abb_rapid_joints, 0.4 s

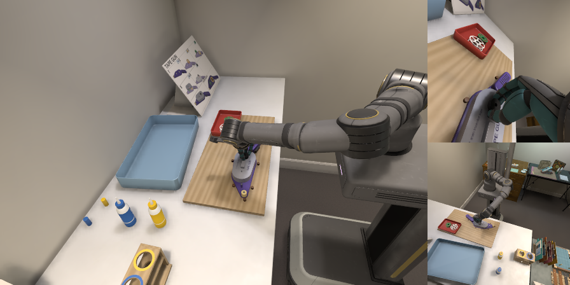R joints -64 83 -71 89 -136 -71 -84, 473 32 56, 1 1 -100, -28 -96 -1, 20, tips 10 22 104, 18 55 105, 3 55 104. Torso joints 577. Base. Camera 372 649 662, 25 -72 -65, -96 -25 -9
MoveAbsJ [-63.7,83.2,-71.4,89.0,-135.9,-71.2,-84.0], vmax, fine, tool0;
g_MoveTo 19.8;
Set_thumb [10.4,22.3,104.2];
Set_index [17.6,54.9,104.9];
Set_middle [2.9,54.7,104.5];
Set_torso [576.9];
Set_base [0.0,0.0,0.0];

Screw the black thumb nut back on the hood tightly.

MoveAbsJ [-40.1,85.6,-68.7,63.9,-124.8,-103.3,-35.2], vmax, fine, tool0;
g_MoveTo 4.8;
Set_thumb [15.3,31.8,102.1];
Set_index [17.5,50.3,103.6];
Set_middle [3.2,52.5,104.4];
Set_base [0.1,0.0,0.0];
